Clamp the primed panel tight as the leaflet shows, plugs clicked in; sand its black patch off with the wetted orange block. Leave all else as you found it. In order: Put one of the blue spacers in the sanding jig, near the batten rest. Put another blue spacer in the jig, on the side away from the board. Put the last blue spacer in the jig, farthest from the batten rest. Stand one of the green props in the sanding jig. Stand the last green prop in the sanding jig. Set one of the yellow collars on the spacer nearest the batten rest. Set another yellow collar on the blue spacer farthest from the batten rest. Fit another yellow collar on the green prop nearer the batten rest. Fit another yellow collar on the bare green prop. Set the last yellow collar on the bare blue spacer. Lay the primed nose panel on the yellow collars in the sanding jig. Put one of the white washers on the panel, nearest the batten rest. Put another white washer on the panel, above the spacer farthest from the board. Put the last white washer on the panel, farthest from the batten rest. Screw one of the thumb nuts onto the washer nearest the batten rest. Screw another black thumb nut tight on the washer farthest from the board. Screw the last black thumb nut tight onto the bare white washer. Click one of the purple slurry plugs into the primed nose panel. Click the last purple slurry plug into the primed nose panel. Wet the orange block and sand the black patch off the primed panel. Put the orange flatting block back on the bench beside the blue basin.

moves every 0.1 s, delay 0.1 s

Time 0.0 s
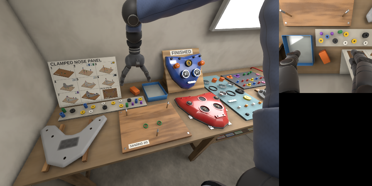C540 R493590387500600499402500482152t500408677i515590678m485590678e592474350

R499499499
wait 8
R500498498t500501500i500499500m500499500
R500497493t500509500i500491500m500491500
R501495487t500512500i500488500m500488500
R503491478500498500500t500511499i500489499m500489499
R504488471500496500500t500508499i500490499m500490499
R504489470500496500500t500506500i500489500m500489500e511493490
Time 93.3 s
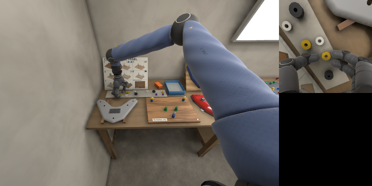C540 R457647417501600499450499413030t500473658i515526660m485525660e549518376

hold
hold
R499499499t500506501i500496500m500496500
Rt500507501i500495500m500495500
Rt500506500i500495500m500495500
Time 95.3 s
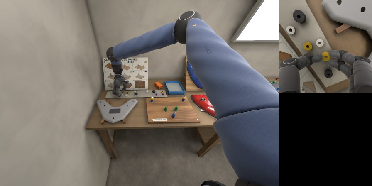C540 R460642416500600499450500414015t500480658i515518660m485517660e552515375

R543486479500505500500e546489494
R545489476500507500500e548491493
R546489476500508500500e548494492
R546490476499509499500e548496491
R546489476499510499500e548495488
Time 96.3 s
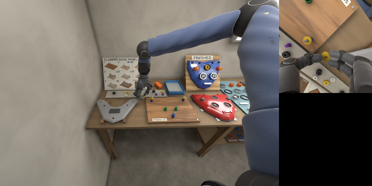C540 R509630393500600500425500433015t500480658i515518660m485517660e604506364

R546489476499511499500e547501477
R546490476499510499500e546502475
R546490476499509499500e546503473
R543494478499508499500e544506473
R538498480499507499500e538509476
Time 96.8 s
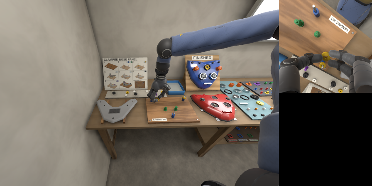C540 R532626382500600500415500447015t500480658i515518660m485517660e630506350

R531507484499505499500e531511481
R524514488500504499500
R514518492500503499500
R507517495
R502513497
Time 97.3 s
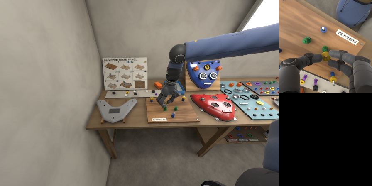C540 R547632375500600500410500456015t500480658i515518659m485517660e644512342

R500508498500501500500
R500503499
hold
hold
hold
R498500499
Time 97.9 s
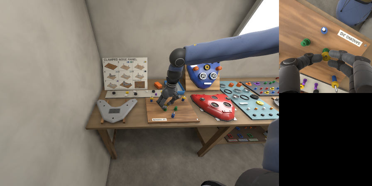C540 R548635374500600500410500456015t500480658i515518659m485517660e645515343

R498501499
R499502499
R499503499
R499504499
R499505499
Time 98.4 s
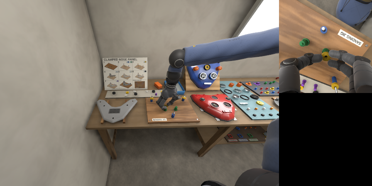C540 R548637374500600500410500456015t500480658i515518659m485517660e645515343

R499498499
hold
hold
hold
hold
hold
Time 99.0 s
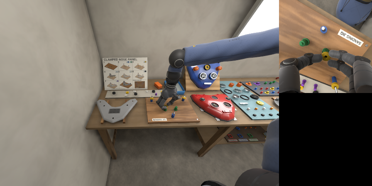C540 R548637375500600500410500456015t500480658i515518659m485517660e645516343

R499499499
R499500499
hold
R499499498
hold
R500499498
Rt500505498i500496499m500495497
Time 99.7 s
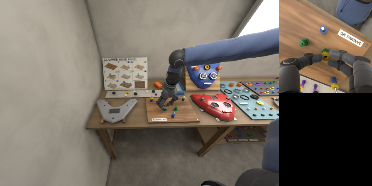C540 R548637374500600500410500456015t500480658i515518659m485517660e645516343

R501498499
R500498500
hold
R498499500
hold
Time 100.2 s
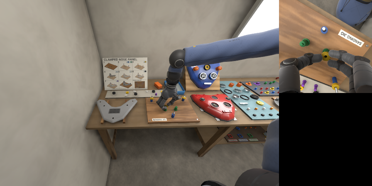C540 R548637374500600500410500456015t500480658i515518660m485517660e645516343

hold
R499499498
hold
hold
hold
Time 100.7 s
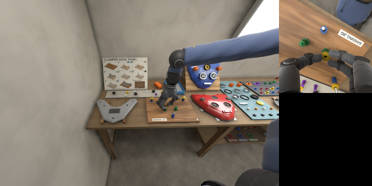C540 R548637374500600500410500456015t500480658i515518660m485517660e645516343

R499500499
R499502499
R499504499
R499503499
R499498499
hold
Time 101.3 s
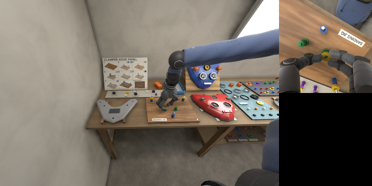C540 R548639375500600500410500456015t500480658i515519660m485517660e645517344

hold
hold
hold
Ri500495497
Rt500503499i500497499m500497499
R500498499t500501500i500499500m500499500
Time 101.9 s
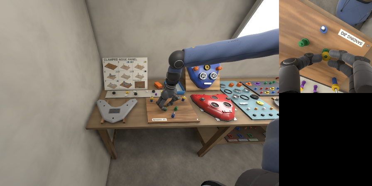C540 R548638375500600500410500456015t500480658i515518660m485517660e645517344

R500497499t500499500i500501500m500501500
R499497498t500497500i500503500m500503500
R499496498t500496500i500505500m500505500
R499494499t500494500i500507500m500507500
R497491501m500506500
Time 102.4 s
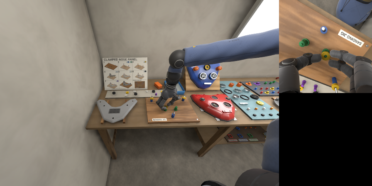C540 R548637374500600500410500456020t500478658i515521661m485519660e645516343

R492485503
R485482508500501500500
R473484517500503500500
R464488524500505499500e465489523
R458492528500507499500e459490526
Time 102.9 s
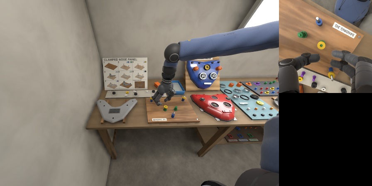C540 R539630380500600500409500459030t500473658i515526661m485525660e639513347

R457495528500508500500i500499499e459494525
R457496527500509500500
R457496528501509501500
R456497528501510501500
R457497528501511500500e458502520
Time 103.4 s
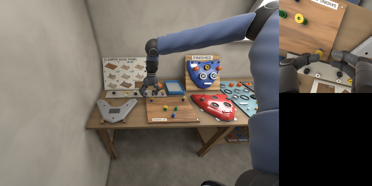C540 R517628396500600499403500474030t500473658i515525660m485525660e615509360

R457496528501511500500e457501518
R456496528501510500500e457503517
R457496529501510500500e457506516
R457497528501510501500e456505514
R458498527501509501500e451495509
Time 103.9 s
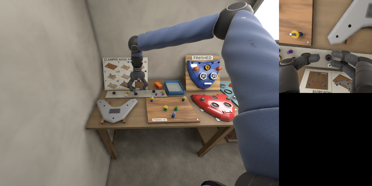C540 R493627411501600498400501494030t500473658i515525660m485525660e591510369

R459498527501508500500e449492506
R462500525502506500500e454501507
R469507520502505500500e464511508
R478513515501504501500e475514507
R486514509e484515506
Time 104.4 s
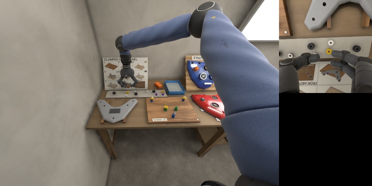C540 R474630424501600499400501507030t500473658i515525660m485525660e566509373

R493512504501501500500
R498508500
R499503499
hold
hold
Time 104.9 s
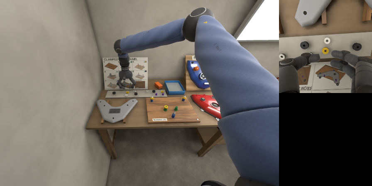C540 R471635426501600499400501509030t500473658i515525660m485525660e561513374

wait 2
R500503499
R500509499
R500517499
R500521499
R500520499
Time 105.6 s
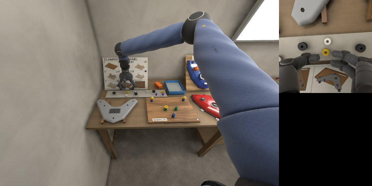C540 R471640426501600499400501508030t500473658i515525660m485525660e561516376

R499516499
R499510498
R499505498
R500502499
R500500499
